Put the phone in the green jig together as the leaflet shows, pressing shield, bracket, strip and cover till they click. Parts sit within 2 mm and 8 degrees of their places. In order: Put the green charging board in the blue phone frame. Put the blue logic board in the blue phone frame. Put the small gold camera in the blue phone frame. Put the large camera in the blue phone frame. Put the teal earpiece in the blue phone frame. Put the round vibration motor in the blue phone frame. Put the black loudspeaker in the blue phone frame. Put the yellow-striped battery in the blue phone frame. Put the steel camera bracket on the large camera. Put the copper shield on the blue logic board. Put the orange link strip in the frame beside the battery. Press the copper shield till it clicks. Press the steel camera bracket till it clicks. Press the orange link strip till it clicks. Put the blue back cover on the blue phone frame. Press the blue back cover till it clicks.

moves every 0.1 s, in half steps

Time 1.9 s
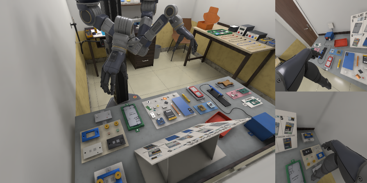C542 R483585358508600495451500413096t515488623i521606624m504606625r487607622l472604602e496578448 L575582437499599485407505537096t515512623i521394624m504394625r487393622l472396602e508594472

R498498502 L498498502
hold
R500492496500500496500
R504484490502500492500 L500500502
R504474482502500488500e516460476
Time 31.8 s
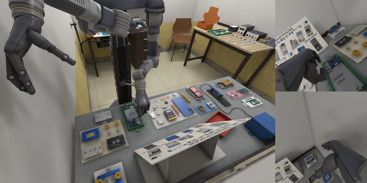C542 R448544318554582479445515418096t515488623i521606624m504606625r487607622l472604602e482535400 L508648366495595468482530593009t518470606i518436608m506456574r490459566l479461560e533623476

L581492571480518496500t499504499i500504498m500500499r500500499l500500499
L583498569492514490500t500501500i500501500m499500500r500501500l500500499
L583506565508514488500i500502499
L579514561520514486500t501496499i501503499m500500499r500500499l500500499
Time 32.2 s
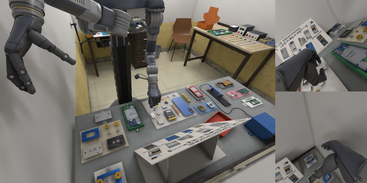C542 R448544318554582479445515418096t515488623i521606624m504606625r487607622l472604602e482535400 L526648381498595467495532594010t517472606i518438607m506457574r490460566l479461559e530623498

L569522553528516488500t500499500i500499500m500500501r500499500l500500501
L560528545532518490500t500498499i500501499m501500500r500500499l501500500
L546532532532518494500t500499501i499498501m500500501r500500501l500500501
L528536522528516500500
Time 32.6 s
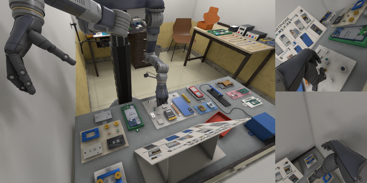C542 R448544318554582479445515418096t515488623i521606624m504606625r487607622l472604602e482535400 L538655390500599490508510599007t517469606i518438607m506457574r490460566l479461559e529624496

L514528510520510500500
L504518504512506500500
L500508502
hold
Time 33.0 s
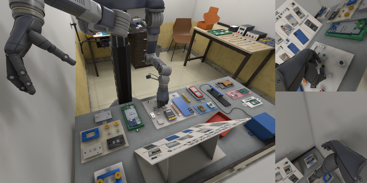C542 R448544318554582479445515418096t515488623i521606624m504606625r487607622l472604602e482535400 L539659391499600498513502599007t518469606i518437608m506457574r490460566l478461560e530624492

hold
L500506502
L500512500
L500512500500498500500
L500508502
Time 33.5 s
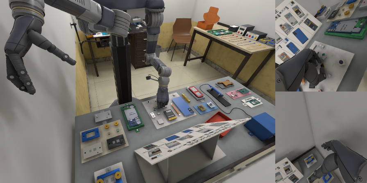C542 R448544318554582479445515418096t515488623i521606624m504606625r487607622l472604602e482535400 L539661391499600498512502599007t518469606i518437608m506457574r490460566l478461560e530624493

L498504502
hold
hold
Lt500496500i501504500
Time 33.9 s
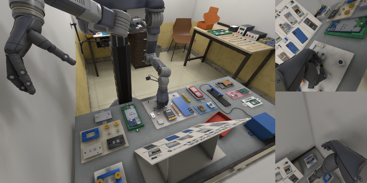C542 R448544318554582479445515418096t515488623i521606624m504606625r487607622l472604602e482535400 L539661391499600498512503599007t518469606i518437608m506457574r490460566l478461560e530624493

Lt500495500i501505500
hold
Li500505500
Lt500500499i500502499r500500499
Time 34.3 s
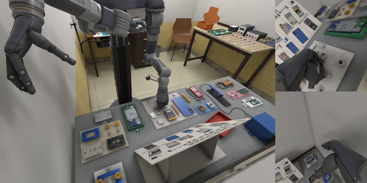C542 R448544318554582479445515418096t515488623i521606624m504606625r487607622l472604602e482535400 L539661391499600497512503599002t517466607i518441609m506457574r490460566l478461560e530624493

Lt500498497i500504497m500500497r500500497l501500497
hold
L500494502t501496498i501504498m500500497r500500497
L500488502m500500497r500500497l501499497
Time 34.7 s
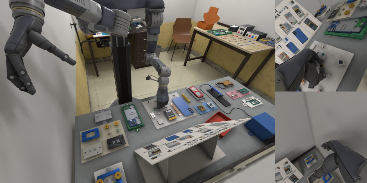C542 R448544318554582479445515418096t515488623i521606624m504606625r487607622l472604602e482535400 L539661391499600498512502599003t518466606i518441608m506457571r490460563l479461557e530624493

L500484502m500500497r500500497
L500482502m500500497r500500497
L500480502m500500497r500500497l500500498
L500480502
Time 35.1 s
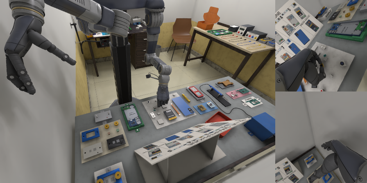C542 R448544318554582479445515418096t515488623i521606624m504606625r487607622l472604602e482535400 L539657391499600497512503599003t518466606i519442608m506456567r490460559l479460554e530624492

L500488502m500500497r500499498l500499498
hold
hold
L496488500490496498500m500499499r499499499
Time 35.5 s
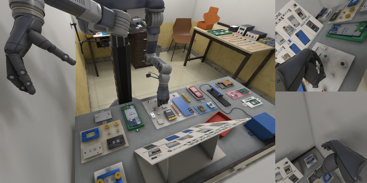C542 R448544318554582479445515418096t515488623i521606624m504606625r487607622l472604602e482535400 L539655391499600497511504599003t518466606i519442608m506456565r490459558l479459552e530624492

L490476496480490498500
L476472488474486500500
L462472476470482502500
L450476465466482506500
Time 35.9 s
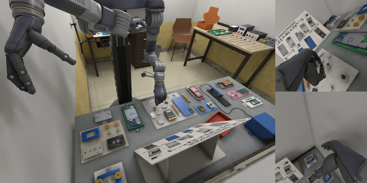C542 R448544318554582479445515418096t515488623i521606624m504606625r487607622l472604602e482535400 L533649386501597476499524597003t518466606i519442608m506456564r490458558l479459552e529623498

L440482455468484510500
L429492443478484512500
L421498435492482514500
L423504435510482512500
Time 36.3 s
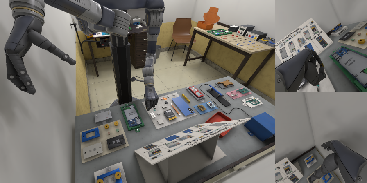C542 R448544318553582479445515418096t515488623i521606624m504606625r487607622l472604602e482535400 L517648372496594465485534593003t518466606i519442608m506456564r490458558l479459552e532624493

L433510439526482506500
L447518449532482500500
L456522462532482496500
L470524474530484494500
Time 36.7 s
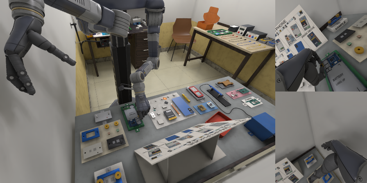C542 R448544318553582479445515418096t515488623i521606624m504606625r487607622l472604602e482535400 L506653362500599488472512595003t518466606i519442608m506456564r490458558l479459552e533620467

L482522486524486494500
L492520496514490498500
L500518500506496500500
L502510502502500500500
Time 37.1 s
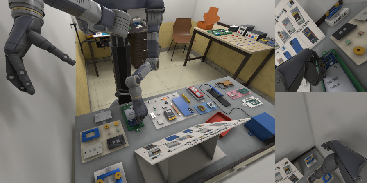C542 R448544318554582479445515418096t515488623i521606624m504606625r487607622l472604602e482535400 L504658361503600498466503594003t518466606i519442608m506456564r490458558l479459552e531617457

hold
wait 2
L500500502t500497499i500503499m500500501r500499500
L500502502m500500502r500499501l500500501
L500502504500500502500t499498499i500502499r500500502
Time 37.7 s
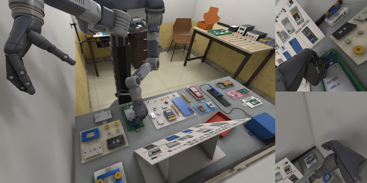C542 R448544318554582479445515418096t515488623i521606624m504606625r487607622l472604602e482535400 L504658361503600498466503594003t518467607i518442608m506456565r490458558l479459552e531617457

Lt500498499
L502500502t500499500i500501500m500500499r500500499
Lt500501500i500499500l500500499
Lt501503500i500498500
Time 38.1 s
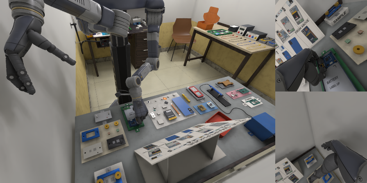C542 R448544318554582479445515418096t515488623i521606624m504606625r487607622l472604602e482535400 L504658361502600498466503594003t517467607i518442608m506456565r490458558l478459553e531617458

L500498502t501504501i500496500
Lt500502500i499496500m500500502r500501501l501500501
hold
Li500497500
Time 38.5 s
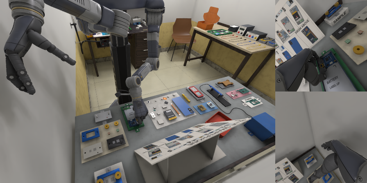C542 R448544318554582479445515418096t515488623i521606624m504606625r487607622l472604602e482535400 L504658361502600498466503594008t518469607i518437608m506456566r490459559l479459553e531617458

L500498502i500499500r500500501
L500492502
L500486502l500501501
L500486502m500501504r500500502l500502503
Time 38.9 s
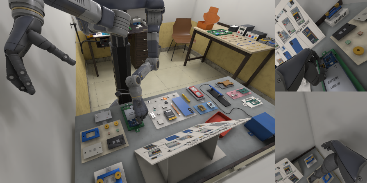C542 R448544318554582479445515418096t515488623i521606624m504606625r487607622l472604602e482535400 L504657361502600498466503594009t518469607i518437608m506456567r490459560l478460554e531617457

L500488502m500501505r500502503l500501504
L502490502m500500505r500502503l500501504
Lm500500504r500501503l500500503
hold
L500500502m500500502r500500502
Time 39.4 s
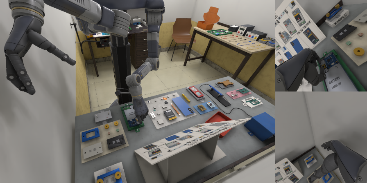C542 R448544318554582479445515418096t515488623i521606624m504606625r487607622l472604602e482535400 L504655361502600498466503594008t518469606i518437608m506457573r490461564l478461559e531617457

L500498502498502500500t500502500i500498500r500500502l501500501
L500490506492506502500
L504482512484512504500r500499501
L510478520478518504500
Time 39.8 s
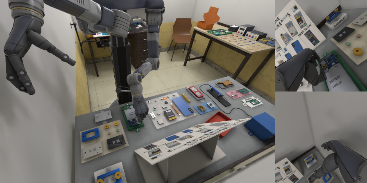C542 R448544318554582479445515418096t515488623i521606624m504606625r487607622l472604602e482535400 L505653362500600491471508595011t518471606i518435608m506456574r490460566l479461560e532618461

L514476530474520504500
L520478542472522504500
L523482552472522502500
L529488562474522498500
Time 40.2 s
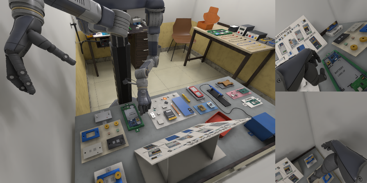C542 R448544318554582479445515418096t515488623i521606624m504606625r487607622l472604602e482535400 L508649370495596472486527595011t518471606i518435608m506456574r490460566l479461560e534624482

L533492570478524494500
L537498576490524490500
L541504576504524486500
L535510566516524486500
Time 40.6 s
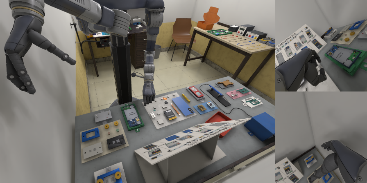C542 R448544318554582479445515418096t515488623i521606624m504606625r487607622l472604602e482535400 L517648386496594465506535593011t518471606i518435608m506456574r490460566l479461560e528622504

L527516554524524488500
L524522544528524490500
L520528538528522492500
L514530528526520494500
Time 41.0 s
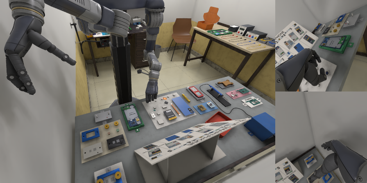C542 R448544318554582479445515418096t515488623i521606624m504606625r487607622l472604602e482535400 L522653397498599484524516596011t518471606i518435608m506456574r490460566l479461560e527622505

L510530516522520496500
L506526508516514498500
L502516504508506498500
L500508502504502500500
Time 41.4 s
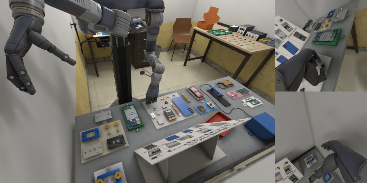C542 R448544318553582479445515418096t515488623i521606624m504606625r487607622l472604602e482535400 L524659399499600497534503594011t518471606i518435608m506456574r490460566l479461560e528623500

hold
L500498502500500500500
L498498502
L498500502
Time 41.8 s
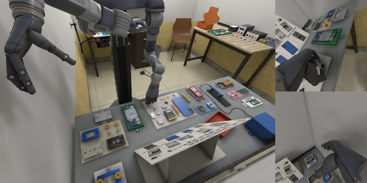C542 R448544318554582479445515418096t515488623i521606624m504606625r487607622l472604602e482535400 L523659399499600497535503594011t518471606i518435608m506456574r490460566l479461560e528623499

L500506500500502500500
L500512500
L500510500500502500500
L498506502
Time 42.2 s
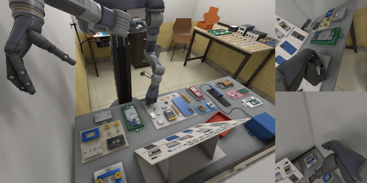C542 R448544318554582479445515418096t515488623i521606624m504606625r487607622l472604602e482535400 L523661399499600498536503593011t518471606i518435608m506456574r490460566l479461560e528623499

L500502502
hold
hold
Lt500496500i500504500
Lt500495500i500505500
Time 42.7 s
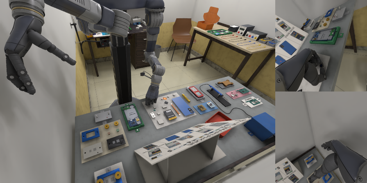C542 R448544318554582479445515418096t515488623i521606624m504606625r487607622l472604602e482535400 L523661399499600498536503593009t518470606i518436608m506456574r490460566l479461560e528623499

Li500505500
Li501505500
Lt500501499i500502499
Lt500498498i501504497m500500497r500500498l500500498
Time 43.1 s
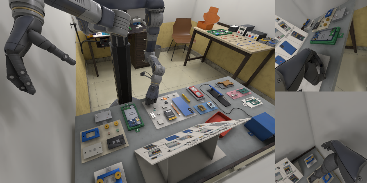C542 R448544318554582479445515418096t515488623i521606624m504606625r487607622l472604602e482535400 L523661399499600498536503593006t517469607i518439608m506456574r490460566l479461560e528623499

Lr500500497
L500496500t501495498i501504498m500500497l501500497
L500490502m500500497r500500497
L500484502t500496498m500500497r500500497l501500497
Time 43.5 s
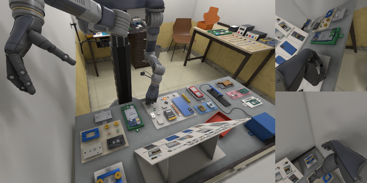C542 R448544318554582479445515418096t515488623i521606624m504606625r487607622l472604602e482535400 L523660399499600498536503593006t518469607i518439608m506456570r490460562l479461557e529623499

L498482502m500500497
L498480502m500500497r500500497l500500498
L500480502
L500486502m500500497r500499498l500499498
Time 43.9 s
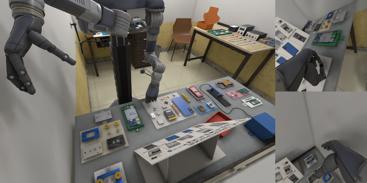C542 R448544318554582479445515418096t515488623i521606624m504606625r487607622l472604602e482535400 L523656399499600498536503593006t518468606i518439608m506456566r491460559l479461554e529623498

hold
hold
L500500500m500499499r499499499l500499499
L500498500
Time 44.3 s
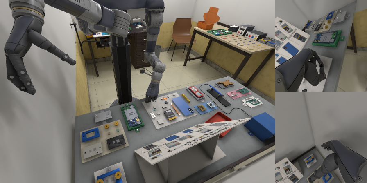C542 R448544318554582479445515418096t515488623i521606624m504606625r487607622l472604602e482535400 L523656399499600498536502593006t518468606i518439608m506456564r490459558l479459553e529623498

L498488498492508500500
L496478496484516498500
L492476486480522498500
L486476474476526498500
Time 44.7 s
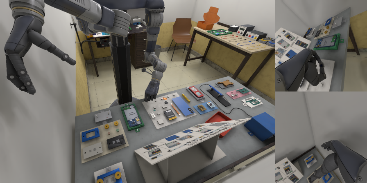C542 R448544318554582479445515418096t515488623i521606624m504606625r487607622l472604602e482535400 L522651396499599486549513586007t518468606i518439608m506455564r490459558l479459552e529623498

L482478462474526498500
L478482454472526498500
L475486446472526498500
L473492438476526496500
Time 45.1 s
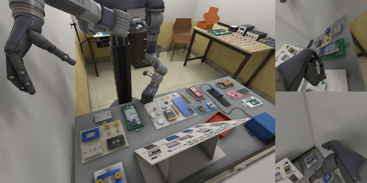C542 R448544318554582479445515418096t515488623i521606624m504606625r487607622l472604602e482535400 L517648383496594466565528571007t518468606i518439608m506455564r490459558l479459552e530624493

L467498426488528494500
L465500420500530490500
L469504426512528488500
L473508440524524486500
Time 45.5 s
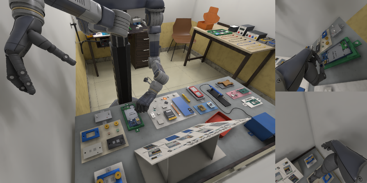C542 R448544318553582479445515418096t515488623i521606624m504606625r487607622l472604602e482535400 L510649367497596471581520555007t518468606i518439608m506455564r490459558l479459552e536622471

L479510450528520486500
L482512458528520486500
L484514466528520486500
L488518472528518486500
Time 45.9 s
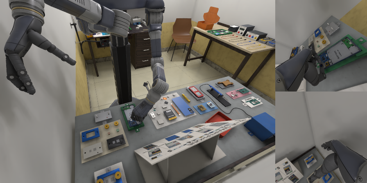C542 R448544318554582479445515418096t515488623i521606624m504606625r487607622l472604602e482535400 L507652359503600491589501546007t518468606i518439608m506455564r490459558l479459552e538611448

L492520482526516488500
L494518490522514490500
L498516498512508492500
L500514502504504496500
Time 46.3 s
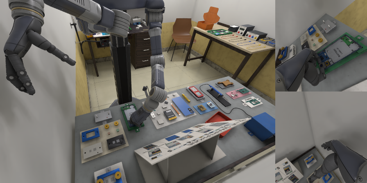C542 R448544318554582479445515418096t515488623i521606624m504606625r487607622l472604602e482535400 L506657356511599507593487535007t518468606i518439608m506455564r490459558l479459552e536600435

L500510504502502500500
hold
hold
L500498502500498500500i500504499r500499500
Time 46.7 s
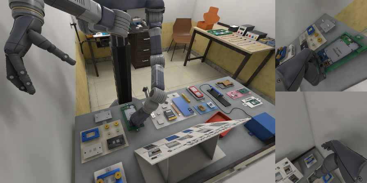C542 R448544318554582479445515418096t515488623i521606624m504606625r487607622l472604602e482535400 L505658356511599508593487535007t518468606i518439608m506455564r490459558l479459552e535599434

L500500502502498502500t501497498i500503499m500500501
Lt500498499m500501502r500500501l500500501
L500500502t500499499i500502499
Lt500499500i500501500m500500499
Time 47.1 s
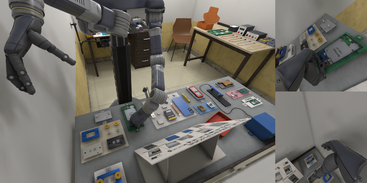C542 R448544318554582479445515418096t515488623i521606624m504606625r487607622l472604602e482535400 L505658356510599508593488535006t518468606i518439608m506456566r490459558l478459553e535598433

Lt500501500i500499500r500500499l500500499
Lt500502500i500498500
Lt500504501i500496500
Lt499503500m500500503r500500502l501501502
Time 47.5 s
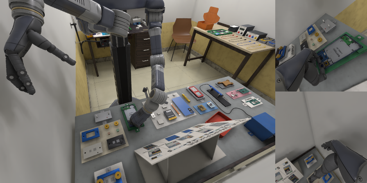C542 R448544318554582479445515418096t515488623i521606624m504606625r487607622l472604602e482535400 L505658356510599508593488535009t518470606i518437608m506456564r490459557l478459552e535598433

Li499497500
Li499497500
Li499497500r500500501
L498492502
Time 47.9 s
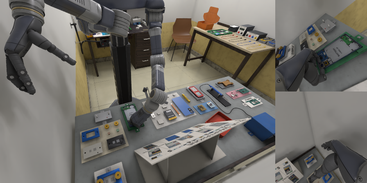C542 R448544318554582479445515418096t515488623i521606624m504606625r487607622l472604602e482535400 L506658356510599509593488535011t517472606i518435607m506456567r490459560l479460554e535598433

L498486502
L498484502i499497501
L500486502i499497501
L500490504m500501501r500500501l500500501
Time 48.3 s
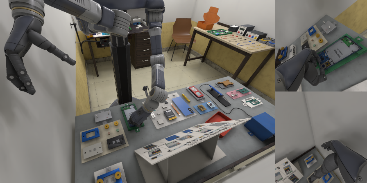C542 R448544318554582479445515418096t515488623i521606624m504606625r487607622l472604602e482535400 L505655356510599508593488535013t517472606i517433608m506456567r490459560l479460554e536598433

Li500501500m500501504r500501503l500500502
Lm500501505r500501504l500500503
Lm500500505r500501504
Lt500497500i500504500m500500504r500500504l501501503
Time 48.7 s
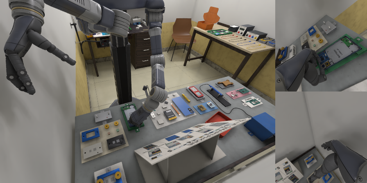C542 R448544318554582479445515418096t515488623i521606624m504606625r487607622l472604602e482535400 L505655356510599509593488535012t517472606i517434608m506457572r490460564l478460557e536599434

L502490504492506504500t500498499i500503499m500500502r500500502
L504482508482510508500t500497500i500503500
L510478516474514510500i500502499
L516478522470518510500i500501500
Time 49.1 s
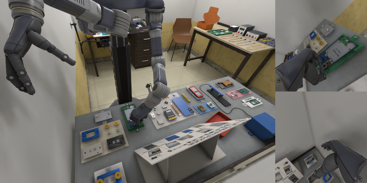C542 R448544318554582479445515418096t515488623i521606624m504606625r487607622l472604602e482535400 L507651357505600493596498528007t517469606i518437608m506457574r490460566l479461559e538604439

L522478526468520508500t500500499i500502499
L528482530468520508500t501500500i500500501
L532486536470520506500i500499500
L538490542472520502500i500499500
